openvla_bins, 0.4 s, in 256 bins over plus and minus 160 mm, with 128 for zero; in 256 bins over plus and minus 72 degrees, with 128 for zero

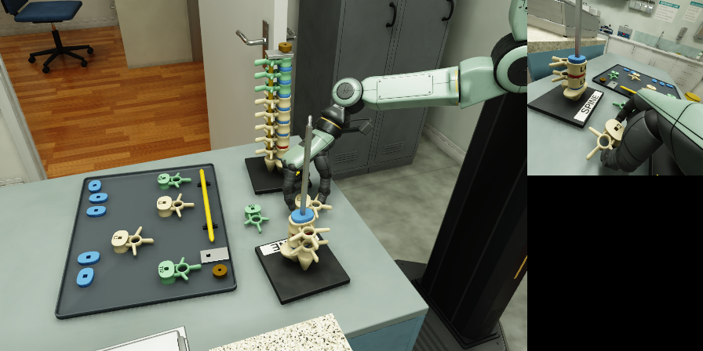R 101 59 990, 7 95 30, -95 15 -26, 33, tips 20 20 148, 19 93 150, 8 52 82, -13 49 73. Base. Camera 686, 0 -80 -60

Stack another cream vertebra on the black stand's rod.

108 83 86 127 138 135 40 128 128 128 128 128 128 128 128 126 128 129 125 128 128 128
